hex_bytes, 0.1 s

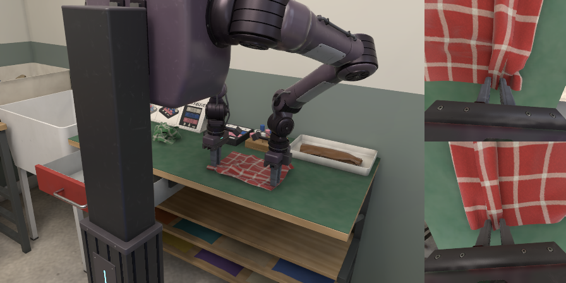R 229 569 1039, 2 100 3, 55 -3 83, 16. L 26 569 1175, 1 100 2, -55 3 -83, 17. Base. Camera 1404, 1 38 92, 100 -2 0

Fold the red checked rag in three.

80080C8067F7804800EA57FF7F7802809800800E0D800800800
